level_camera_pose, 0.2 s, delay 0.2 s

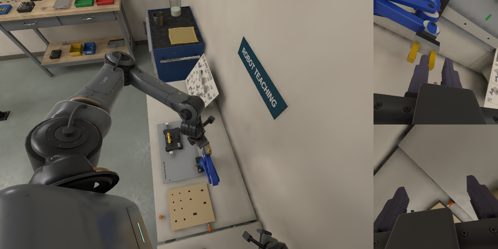R 309 810 -148, 8 100 -3, -36 0 -93, 94. L 77 692 280, 28 95 10, -49 5 87, 24. Base. Head 61 61. Camera 1781, 0 88 48, 100 0 0
R577703213508600497464500407094 L519673320528595510451505587024 B500500500 E500500

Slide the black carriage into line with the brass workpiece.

L513673317530594515428512569024
